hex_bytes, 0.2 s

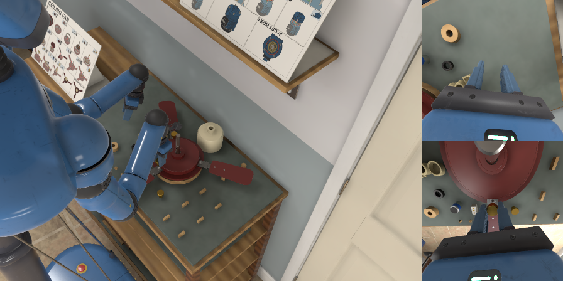R -109 1367 1002, 0 100 -1, 78 0 -63, 24. L -260 1396 1253, -28 96 -5, -15 1 99, 38. Base. Camera 2284, 5 78 63, 100 -6 0

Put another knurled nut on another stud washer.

80480A860800800800FFF800800800800800800991800800800
